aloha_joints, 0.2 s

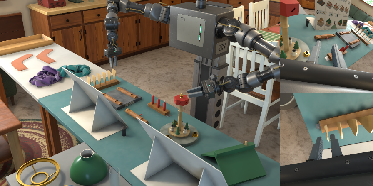R joints 111 60 -128 120 -68 0 -122, 418 -413 140, 0 0 -100, 100 -3 0, 20. L joints 39 80 -95 136 27 -9 -123, 413 259 179, 71 -65 -26, -63 -76 16, 28. Torso joints 727. Base. Camera 1530 1144 912, -58 -67 -46, -75 66 -1
[0.686, 1.393, -1.659, 2.376, 0.476, -0.158, -2.143, 0.25, 1.945, 1.045, -2.232, 2.089, -1.191, 0.001, -2.133, 0.18, 0.727, 0.000, 0.000, 0.000]

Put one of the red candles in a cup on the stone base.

[0.817, 1.380, -1.649, 2.353, 0.250, -0.052, -2.015, 0.25, 1.944, 1.045, -2.232, 2.088, -1.190, 0.001, -2.134, 0.18, 0.727, 0.000, 0.000, 0.000]
